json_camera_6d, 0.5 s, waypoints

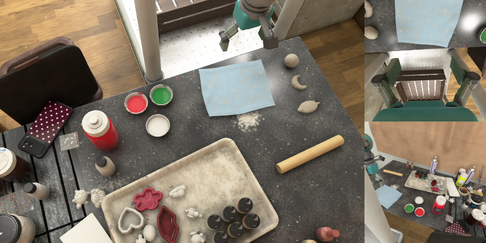R 153 -201 787, -2 37 93, -94 31 -15, 94. Camera 1272, 2 -37 -93
{"arm": {"position": [0.153, -0.201, 0.787], "rotation": [0.340, 0.878, -0.336, -0.940, 0.309, -0.146], "gripper": 0.094}}

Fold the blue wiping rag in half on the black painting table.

{"arm": {"position": [0.252, -0.131, 0.889], "rotation": [0.178, 0.915, -0.361, -0.984, 0.158, -0.084], "gripper": 0.040}}
